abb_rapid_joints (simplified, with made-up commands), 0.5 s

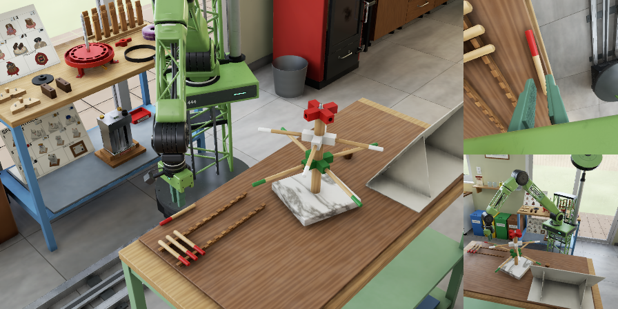R joints 18 43 97 0 40 48, 855 -255 874, 0 0 -100, -91 -41 0, 18. Torso joints 588. Base. Camera 2152 -426 1972, -79 21 -58, 28 96 -4
MoveAbsJ [17.8,43.1,97.2,0.0,39.7,48.1], v10, fine, tool0;
g_MoveTo 17.5;
Set_torso [587.7];
Set_base [0.0,0.0,0.0];

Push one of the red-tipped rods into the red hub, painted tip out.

MoveAbsJ [17.7,45.1,98.0,0.0,36.8,48.1], v80, fine, tool0;
Set_base [-0.1,0.0,0.0];
